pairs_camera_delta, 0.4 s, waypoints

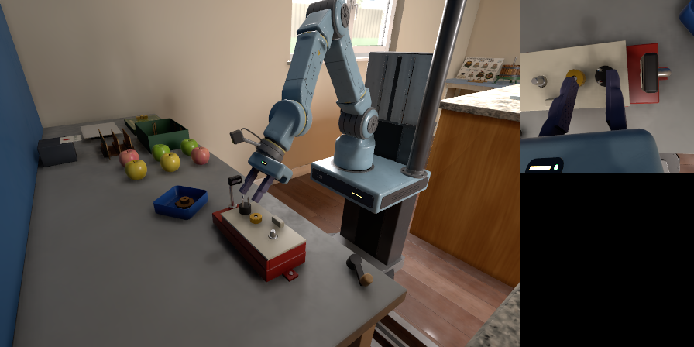R -32 37 638, -53 84 -7, -63 -34 69, 35. Camera 1214, -1 -91 -42

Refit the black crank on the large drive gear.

position x=+98 y=+6 z=-50 rotation rx=+11.8 ry=-20.7 rz=-14.2 grip=-3
